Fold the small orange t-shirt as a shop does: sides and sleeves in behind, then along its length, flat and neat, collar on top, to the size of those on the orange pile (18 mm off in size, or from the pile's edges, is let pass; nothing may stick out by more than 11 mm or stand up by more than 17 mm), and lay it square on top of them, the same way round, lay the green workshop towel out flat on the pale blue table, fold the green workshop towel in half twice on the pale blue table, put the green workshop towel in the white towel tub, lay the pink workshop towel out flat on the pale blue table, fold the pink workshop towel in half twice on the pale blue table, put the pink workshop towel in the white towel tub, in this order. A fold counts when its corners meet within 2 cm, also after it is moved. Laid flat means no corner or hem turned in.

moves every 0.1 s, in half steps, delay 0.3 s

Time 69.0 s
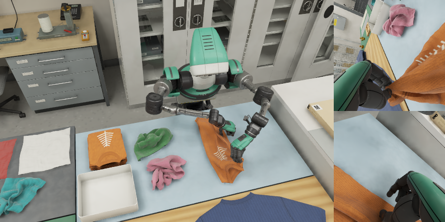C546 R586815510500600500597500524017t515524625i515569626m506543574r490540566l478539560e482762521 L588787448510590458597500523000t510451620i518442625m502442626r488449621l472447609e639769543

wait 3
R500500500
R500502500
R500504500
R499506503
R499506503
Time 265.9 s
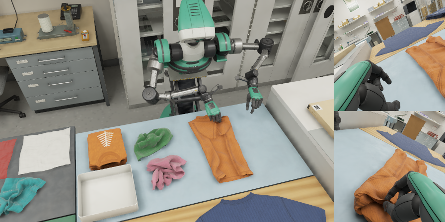C546 R580815537530594486526478406000t516541622i517555623m506544565r490541558l478541553e474794572 L624795542484589457479539590023t515480625i515426626m506456574r490460566l478461559e669759659

Rm500501499r500501499
Rr499502499
Rt505532483
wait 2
R503492501496500500500i507469482
R504484500493500498500t505532482
R507474502489500498500e504490492
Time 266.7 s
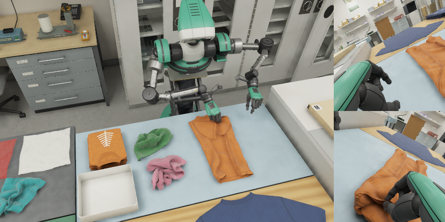C546 R580815537530594486526478406000t515542622i516555624m506545563r489543556l478542551e474794572 L624795542484589457479539590023t515480625i515426626m506456574r490460566l478461559e669759659

R507470502486500497500
R504466500482500496500
R502464499479500495500
R495462498481498494500
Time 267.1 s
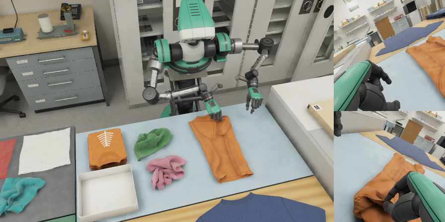C546 R581810537531593479526471408000t515541623i516555624m506545563r489543556l478542551e475792571 L624795542484589457479539590023t515480625i515426626m506456574r490460566l478461559e669759659

R490460495485496495500
R479462491488496496500
R472468489489496498500
R468480488490494497500e457486505
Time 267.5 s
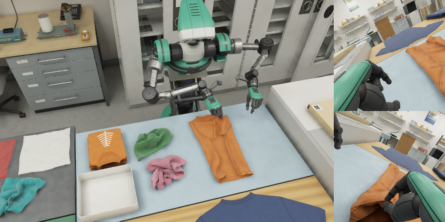C546 R580803536535588468525459413000t515541623i516555624m506545563r489543556l478542551e473791571 L624795542484589457479539590023t515480625i515426626m506456574r490460566l478461559e669759659

R466488489492494496500e452486509
R464496488493492498500
R464500488495492498500
R464504488495492498500
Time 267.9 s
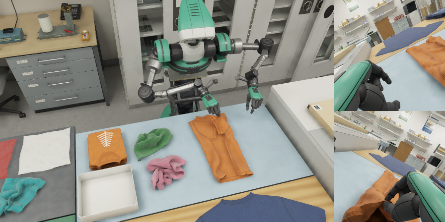C546 R575798533538585464528452417000t515541623i516555624m506545563r489543556l478542551e465789572 L624795542484589457479539590023t515480625i515426626m506456574r490460566l478461559e669759659

R466504489495494498500
R471504491497494499500
R478504493
R488502496500498500500
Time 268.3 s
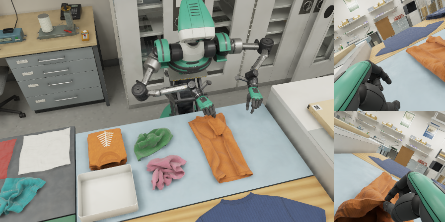C546 R567798531541583462531449420000t515541623i516555624m506545563r489543556l478542551e456788575 L624795542484589457479539590023t515480625i515426626m506456574r490460566l478461559e669759659

hold
hold
hold
hold
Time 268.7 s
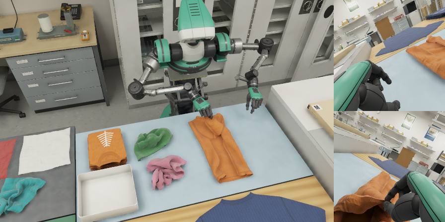C546 R565799530542583463533448421000t515541623i516555624m506545563r489543556l478542551e452787577 L624795542484589457479539590023t515480625i515426626m506456574r490460566l478461559e669759659

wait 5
R496500500498500501500
R490500497497500503500
R483502495495500504500
R478500493494500507500
R474502493494500507500
R474500493493500509500
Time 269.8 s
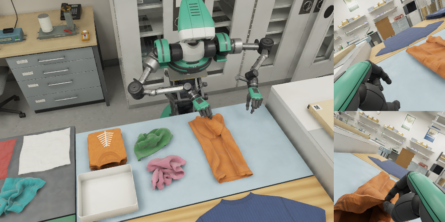C546 R563799529540583461533447422000t515541623i516555624m506545563r489543556l478542551e451786578 L624795542484589457479539590023t515480625i515426626m506456574r490460566l478461559e669759659

R471504491493500509500e477484508
R473504491493500509500
R471506491492500507500
R471506491494500507500
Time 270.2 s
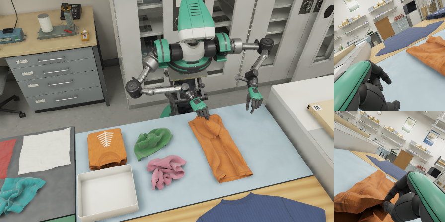C546 R558800528536583457536446424000t515541623i516555624m506545563r489543556l478542551e447785579 L624795542484589457479539590023t515480625i515426626m506456574r490460566l478461559e669759659

R469510490494502507500
R471512491494502507500
R481518494494502507500
R490520497493500505500
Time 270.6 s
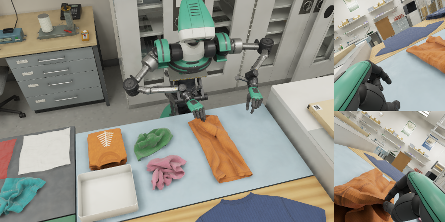C546 R552801525531583453539444427000t515541623i516555624m506545563r489543556l478542551e443783582 L624795542484589457479539590023t515480625i515426626m506456574r490460566l478461559e669759659

R500524500494500500500
R505528502493500498500
R511528502494500496500
R514528503493498494500
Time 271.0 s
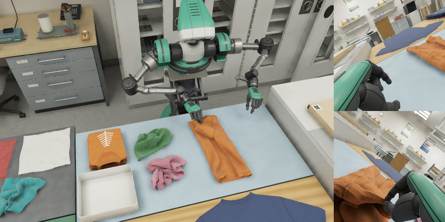C546 R549805525529581449540442429000t515542623i516555624m506545563r489543556l478542551e441784584 L624795542484589457479539590023t515480625i515426626m506456574r490460566l478461559e669759659

R514524503495498493500
R515520505495496493500
R512512504497496492500e504508500
R510510505498498494500
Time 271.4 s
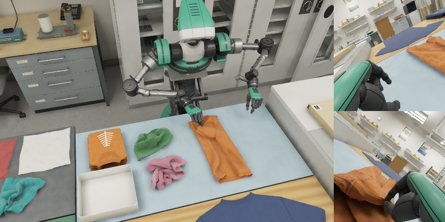C546 R552810525532578447539438432000t515542623i516555624m506545563r489543556l478542551e442789585 L624795542484589457479539590023t515480625i515426626m506456574r490460566l478461559e669759659

hold
hold
hold
hold
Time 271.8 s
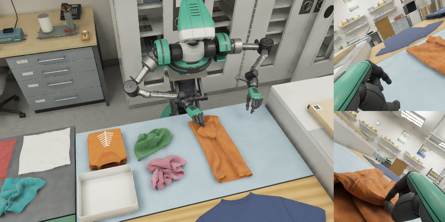C546 R554813526536576446537435434000t515542623i516555624m506545563r489543556l478542551e443790586 L624795542485589457479539590023t515480625i515426626m506456574r490460566l478461559e669759659

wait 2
R497500503
R494502507
R493502509
R493500509502502499500
R495500508
R495502508500502500500
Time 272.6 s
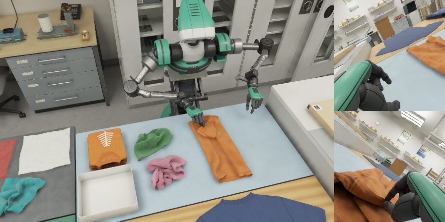C546 R553813527536576446537435433000t515542623i516555624m506545563r489543556l478542551e442790586 L624795542484589457479539590023t515480625i515426626m506456574r490460566l478461559e669759659

hold
hold
hold
hold
